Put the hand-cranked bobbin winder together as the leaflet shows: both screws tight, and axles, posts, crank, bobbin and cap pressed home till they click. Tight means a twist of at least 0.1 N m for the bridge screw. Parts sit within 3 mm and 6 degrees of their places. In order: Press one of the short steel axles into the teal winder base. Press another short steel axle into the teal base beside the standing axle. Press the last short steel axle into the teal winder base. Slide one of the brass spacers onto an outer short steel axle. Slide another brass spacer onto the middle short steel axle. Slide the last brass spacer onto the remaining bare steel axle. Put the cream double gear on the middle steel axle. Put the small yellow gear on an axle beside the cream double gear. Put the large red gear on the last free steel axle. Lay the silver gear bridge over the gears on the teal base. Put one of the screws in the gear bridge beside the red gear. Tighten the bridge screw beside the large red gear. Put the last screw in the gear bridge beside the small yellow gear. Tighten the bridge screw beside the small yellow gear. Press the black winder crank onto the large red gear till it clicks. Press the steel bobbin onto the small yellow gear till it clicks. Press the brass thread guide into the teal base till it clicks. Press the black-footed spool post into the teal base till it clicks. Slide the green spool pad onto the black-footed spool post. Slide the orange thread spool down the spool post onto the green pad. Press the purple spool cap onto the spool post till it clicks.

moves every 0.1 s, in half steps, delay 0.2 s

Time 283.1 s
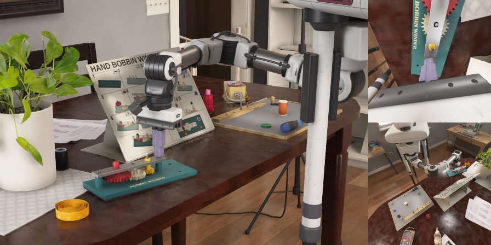C515 R484629630497600502413496549000e532571707

hold
R500526500
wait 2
R500532500
R500538500500508498500
R500538500498546498500
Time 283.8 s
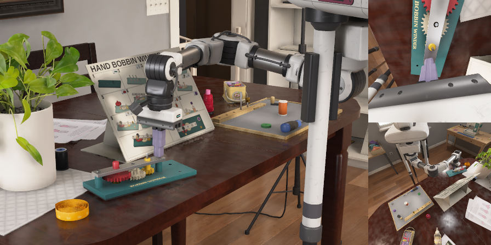C515 R484629631496600502413496549000e532571707

R500540500496586499500
R500538500496606499500
R500538500496610497500
R500540500495610497500
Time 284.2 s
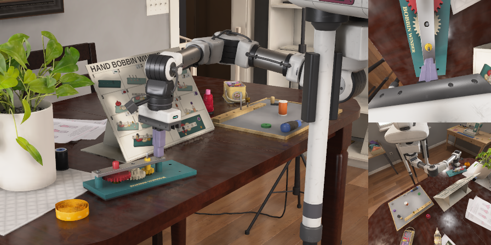C515 R484629631496600502441496581000e532569707

R498540498496610499500
R498540498496612499500e498508500
R498540498496612499500e498508500
R496540497496612501500e498506500
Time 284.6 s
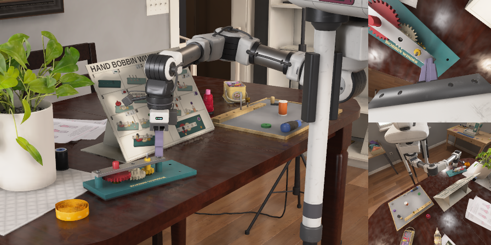C515 R485629631497600502518498598000e533567706

R496540497496612501500
R495540497494612501500
R495540497496604499500
R495538497498566500500
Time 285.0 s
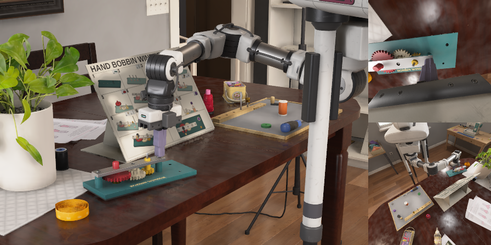C515 R485629631497600502584502554000e533564706

hold
hold
R492538498498502500500
hold
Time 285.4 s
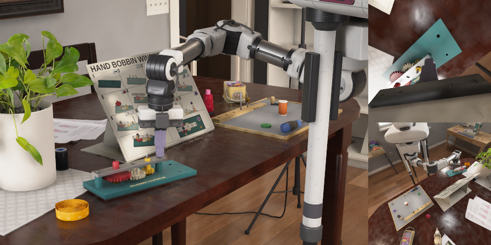C515 R485629631497600502598503518000e534562706

R492540498
R492544498
R492548498498504500500
R492550498498524500500
R494550499498546500500
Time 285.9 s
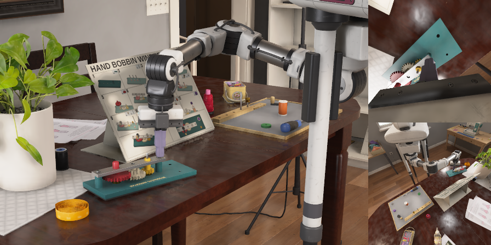C515 R485629631497600502599503517000e534562706

R494504499500500500500
hold
hold
R500506500
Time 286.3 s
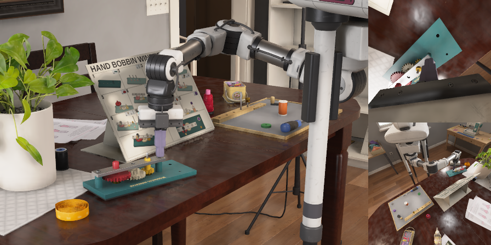C515 R484629631497600502599503516000e534562705

hold
hold
R500502500
R500502500500488500500
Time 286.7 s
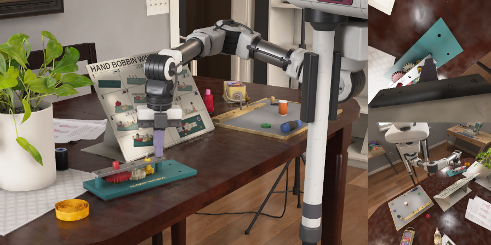C515 R484629631497600502599503516000e534562706

R500502500502456498500
R502502500502428498500
R502502500502416498500
R502502502502416498500
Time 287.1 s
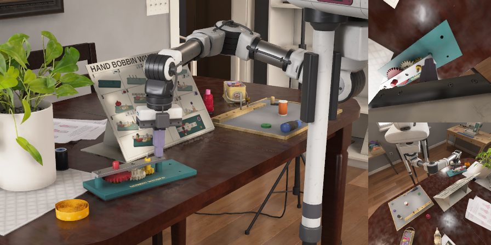C515 R484629631497600502590502543000e533563706

R500502502504416499500
R500502500504416499500
R500502500502416498500
R500502500502430498500
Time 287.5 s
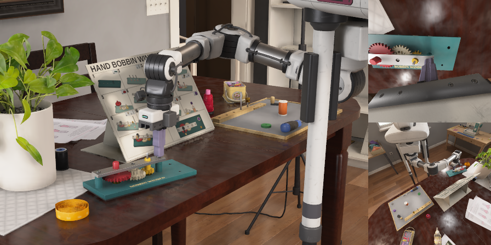C515 R484629631497600502547499588000e533566706

R500502500502462498500
R500504500
R500512500
R500520500
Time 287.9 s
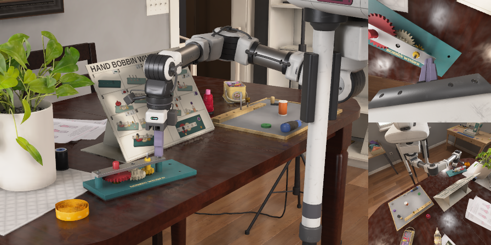C515 R484629631497600502516498599000e533567706

R500526500
R500530500
R500534500
R500538500
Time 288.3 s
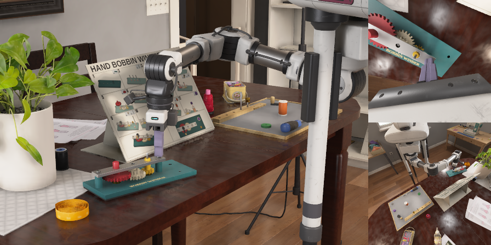C515 R484629631497600502516498599000e533567706

R500540500
hold
hold
R496504499500500500500
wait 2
